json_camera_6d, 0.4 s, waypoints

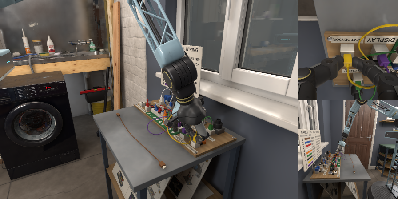R 177 141 699, 31 79 53, -46 -36 81, 10, tips 0 -19 175, 30 95 176, 0 14 177, -30 94 176. Base. Camera 447, -2 -93 -36
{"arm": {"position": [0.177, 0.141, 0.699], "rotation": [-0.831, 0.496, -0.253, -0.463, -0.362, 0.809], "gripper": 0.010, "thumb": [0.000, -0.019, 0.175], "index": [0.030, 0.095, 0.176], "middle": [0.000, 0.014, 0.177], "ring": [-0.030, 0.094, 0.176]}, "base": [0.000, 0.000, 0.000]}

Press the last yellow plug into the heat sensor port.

{"arm": {"position": [0.177, 0.140, 0.699], "rotation": [-0.831, 0.496, -0.254, -0.462, -0.360, 0.810], "gripper": 0.024, "thumb": [0.000, -0.024, 0.176], "index": [0.030, 0.122, 0.159], "middle": [0.000, 0.023, 0.178], "ring": [-0.030, 0.123, 0.158]}, "base": [0.000, 0.000, 0.000]}
